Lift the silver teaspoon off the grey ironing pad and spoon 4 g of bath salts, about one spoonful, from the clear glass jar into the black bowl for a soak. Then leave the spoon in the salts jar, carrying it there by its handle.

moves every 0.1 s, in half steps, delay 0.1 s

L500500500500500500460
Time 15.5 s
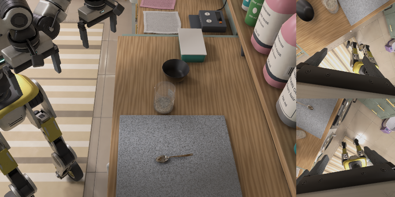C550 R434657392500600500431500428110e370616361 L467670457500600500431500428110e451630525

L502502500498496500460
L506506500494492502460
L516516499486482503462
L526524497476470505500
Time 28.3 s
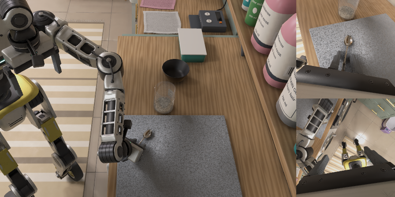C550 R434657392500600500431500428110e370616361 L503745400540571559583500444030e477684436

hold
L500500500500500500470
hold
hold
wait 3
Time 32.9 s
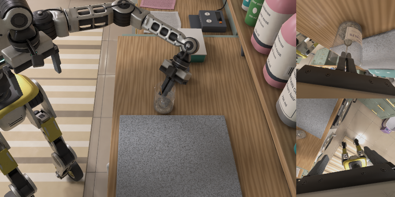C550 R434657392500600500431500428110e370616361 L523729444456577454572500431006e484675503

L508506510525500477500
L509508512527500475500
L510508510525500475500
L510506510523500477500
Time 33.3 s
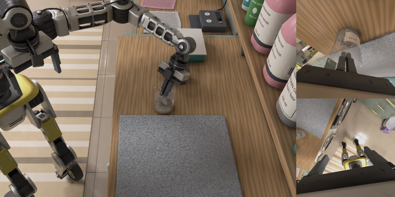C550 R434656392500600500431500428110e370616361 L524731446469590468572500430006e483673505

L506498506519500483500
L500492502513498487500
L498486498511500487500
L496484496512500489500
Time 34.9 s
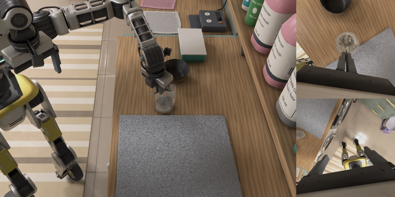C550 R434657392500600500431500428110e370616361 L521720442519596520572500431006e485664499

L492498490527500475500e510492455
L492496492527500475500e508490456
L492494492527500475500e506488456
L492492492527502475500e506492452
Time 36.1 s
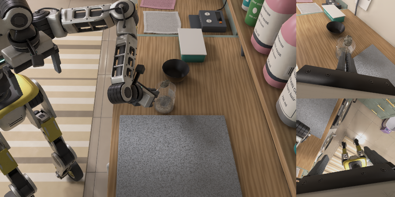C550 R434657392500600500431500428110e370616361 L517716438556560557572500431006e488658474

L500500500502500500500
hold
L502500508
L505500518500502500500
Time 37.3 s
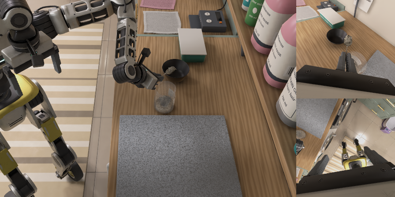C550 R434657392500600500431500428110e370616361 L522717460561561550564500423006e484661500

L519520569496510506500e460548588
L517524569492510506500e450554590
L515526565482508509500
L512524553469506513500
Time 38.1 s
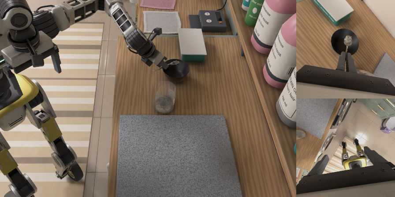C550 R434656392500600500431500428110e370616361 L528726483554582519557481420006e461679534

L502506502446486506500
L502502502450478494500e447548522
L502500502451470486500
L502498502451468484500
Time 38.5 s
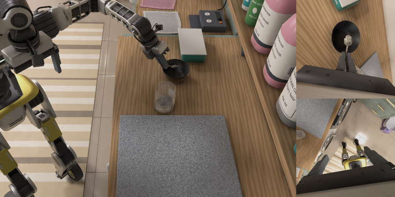C550 R434656392500600500431500428110e370616361 L528727484549586489566455440006e450687540

L502498504453468484500
L502498502453468484500e442552505
L500500502453468484500
L502500502453468484500
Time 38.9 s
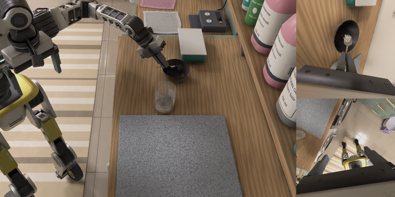C550 R434656392500600500431500428110e370616361 L529727484564573474569431477006e438698542

L502498500453468484500e450548492
L502498500453468484500e456532494
L502500500457472486500e462524494
L502500502463474488500e467526489
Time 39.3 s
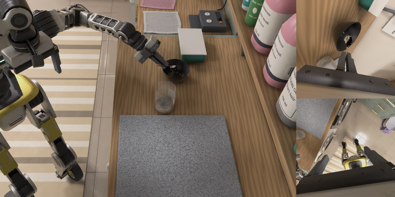C550 R434657392500600500431500428110e370616361 L529727484578554469561423520006e427708541

L502498500471480489500e477526489
L500498500482488493500
L500500500
L500500500498498500500
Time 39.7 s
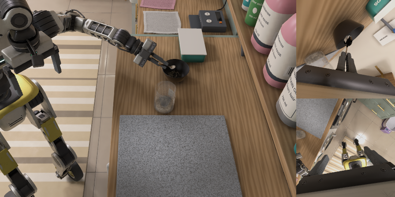C550 R434657392500600500431500428110e370616361 L529727484587541471550426545006e421713539

hold
hold
hold
hold
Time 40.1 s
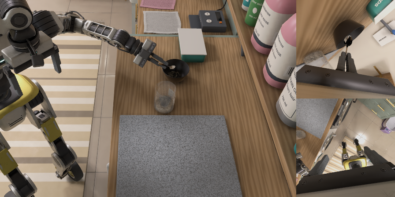C550 R434656392500600500431500428110e370616362 L529727484587540471550426546006e421714538

hold
hold
hold
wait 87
L500494500504506502500
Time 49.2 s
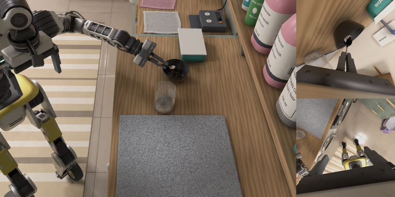C550 R434657392500600500431500428110e370616362 L529727484587540471550426546006e421714538

L500488500510512506500
L500480500517518511500
L498476498523522513500
L498474496525526515500
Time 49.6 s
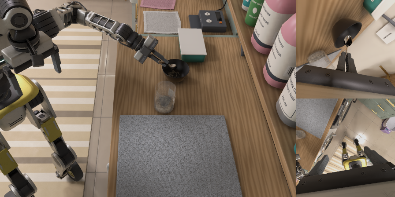C550 R434657392500600500431500428110e370616362 L529723484581548466558426534006e425705543

L498474496525526515500
L498474496525526515500
L498474496525526515500
L500476498525526515500
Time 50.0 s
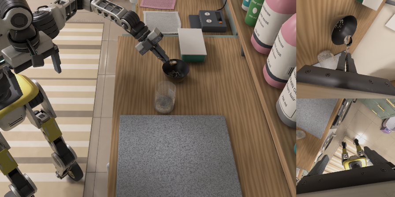C550 R434657392500600500431500428110e370616361 L529718484567564462570429507006e433688547

L498476496525526515500
L498474496523526515500
L498474496523526515500
L500476496525526515500
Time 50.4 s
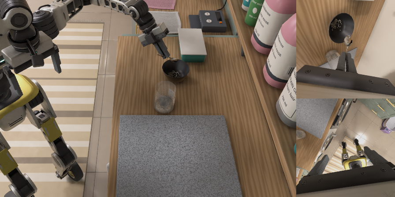C550 R434657392500600500431500428110e370616362 L528712483552577463577439480006e441682545

L500476496525524513500
L498476494525524513500
L498476492525526515500
L495476484523526517500
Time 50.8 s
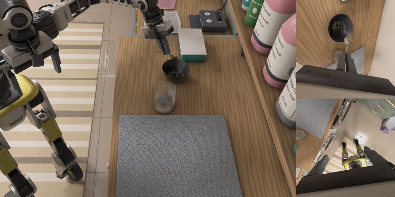C550 R434656392500600500431500428110e370616362 L528707482537588470576453455006e451677541

L493478474523526517500
L490480458521526519500
L487480443519526521500
L483484427515524521500
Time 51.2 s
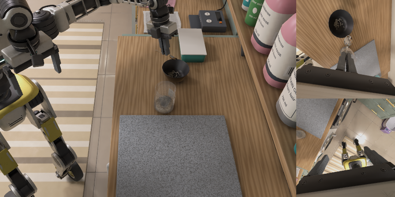C550 R434656392500600500431500428110e370616362 L526702475518596480570473434006e463673533

L478488417511522522500
L478492413509522522500e551478430
L480492413507522520500e547476428
L482500417505520522500e543478424
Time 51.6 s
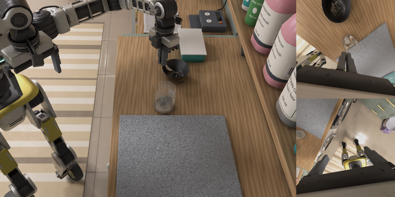C550 R434656392500600500431500428110e370616362 L522700457499599487560490421006e476669518

L485516425503518526500
L498542456497512524500
L510566490491506522500
L512574507489500519500
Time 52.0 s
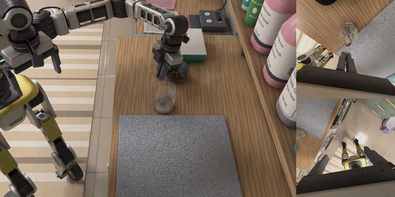C550 R434657392500600500431500428110e370615361 L520706444480597488552500414006e484667503

L510570508489500517500
L508564504489500515500
L508556504489500515500
L506548504491500514500
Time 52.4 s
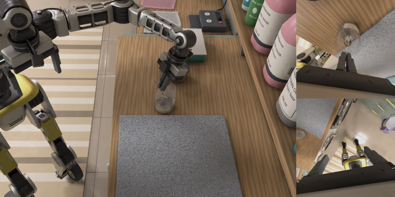C550 R434657392500600500431500428110e370615361 L522721445467592480551500414006e484672502

L504540504495500512500
L504532502
L504524502500500498500
L508516506505500488500
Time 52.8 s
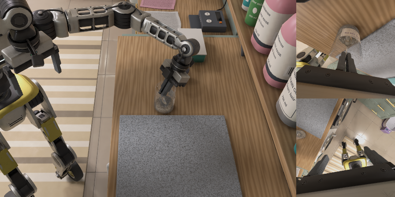C550 R434657392500600500431500428110e370615361 L523729446461589477551500414006e485675500

L512510507513498479500
L510504506515498477500
L508500506513500479500
L504492504511500481500
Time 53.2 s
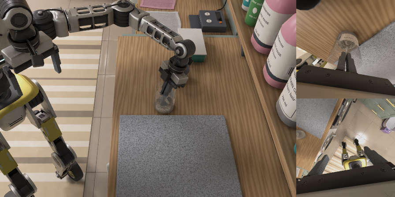C550 R434657392500600500431500428110e370615361 L525731447474595484552500414006e484675502

L498486498509500484500
L494484496509500486500
L492482494509500486500
L490478494511500481500
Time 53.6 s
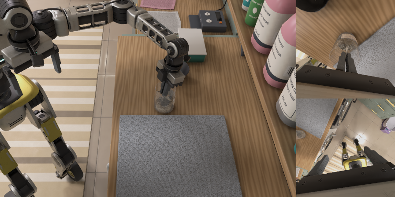C550 R434657392500600500431500428110e370615361 L524728447486599492552500414006e484673504

L490476494511500481500
L492472494509500486500
L492472496507500488500
L492478494511500481500e498484500
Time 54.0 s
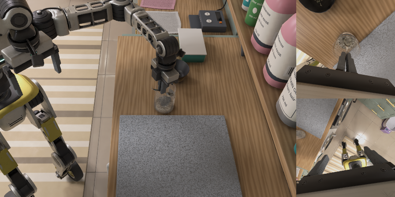C550 R434657392500600500431500428110e370615361 L522722445499600499552500415006e483672506

L488486493515500475500
L486492491519502471500
L486498493521500469500
L488498493520500467500
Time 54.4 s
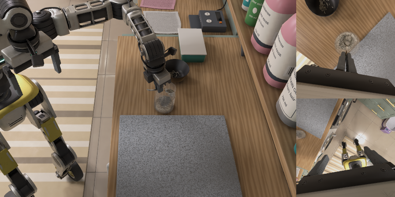C550 R434656392500600500431500428110e370616361 L520720444518598511551500414006e483669505

L490496492521500467500
L490498494521500467500
L490498492519500467500
L490494494519500467500
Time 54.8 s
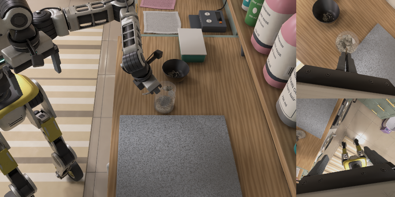C550 R434656392500600500431500428110e370616361 L517719443542587525552500414006e485669501

L490492494520500467500
L490492494521500467500
L492490494519500469500e508490458
L494492496515500475500e506486466
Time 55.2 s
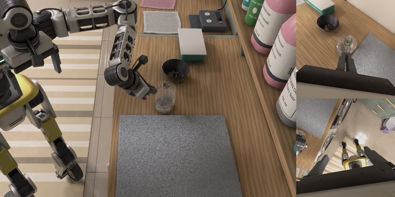C550 R434657392500600500431500428110e370616361 L515717441562570537552500414006e487669493

L498492498511500483500e505492476
L498498498506500492500e503494488
hold
L500500500
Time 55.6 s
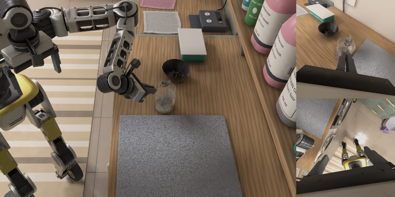C550 R434657392500600500431500428110e370615361 L515716441569560541552500414006e488667488

hold
hold
hold
hold
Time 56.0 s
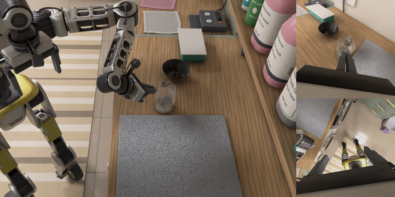C550 R434657392500600500431500428110e370615361 L515716441569560541552500414006e488667488

hold
hold
hold
hold
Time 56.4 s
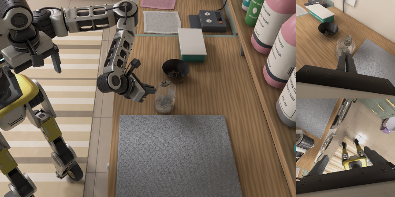C550 R434657392500600500431500428110e370615361 L515716441569560541552500414006e488667488

L502500510
L507500520e497490522
Re500500500 L512500538e492486534
L514500551e487490555
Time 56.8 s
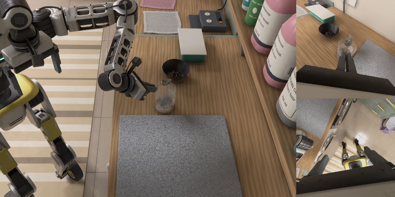C550 R434656392500600500431500428110e370614361 L516716444569560541551500414006e488666490

L517502561
L521502565500500502500
L521506567
L519508567500500502500
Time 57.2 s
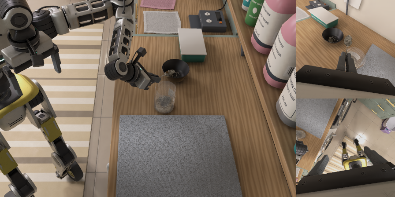C550 R434656392500600500431500428110e370615361 L520717457568561541551500414006e484666503

L519514567498500504500
L521518567496500504500
L521522567494498506500
L519524565490498508500
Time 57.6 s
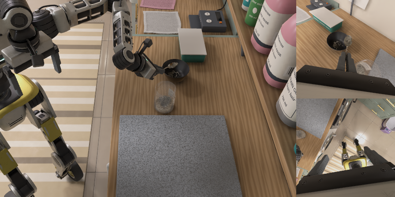C550 R434656392500600500431500428110e370615361 L524720472566564540551500414006e476670518

L517524555477498513500
L514522541463496518500
L509518524453494520500
L504514508447494520500
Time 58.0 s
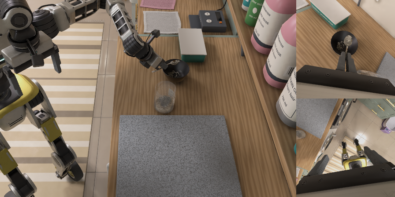C550 R434656392500600500431500428110e370615361 L528725483557578526554488417006e465675531

L502510500445492517500
L500508500447488512500
L500504502448482502500
L502500504450474492500
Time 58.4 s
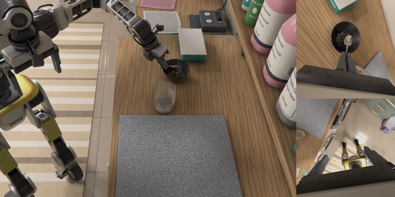C550 R434657392500600500431500428110e370615361 L528727483547588496563463432006e455679538

L502498502453470486500e445536523
L502498502453468484500
L502500502453468484500
L502500502455468484500
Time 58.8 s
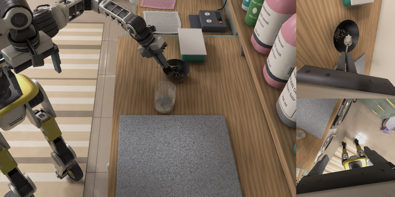C550 R434657392500600500431500428110e370615361 L529727484559577477570437466006e443686543

L502498502455468484500e448548504
L502498502453470484500
L502498500453470484500e447570486
L502500500455468484500
